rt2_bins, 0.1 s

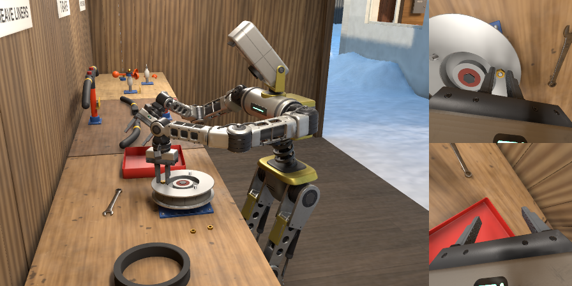R 541 -328 170, 71 5 -71, 59 -60 54, 88. L 548 28 108, 0 -1 -100, 73 -69 1, 25. Base. Camera 1026 1362 753, -44 -84 -33, -89 46 0

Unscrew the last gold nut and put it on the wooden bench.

0 128 128 128 128 128 128 51 128 128 128 128 128 86 197 128 128 128
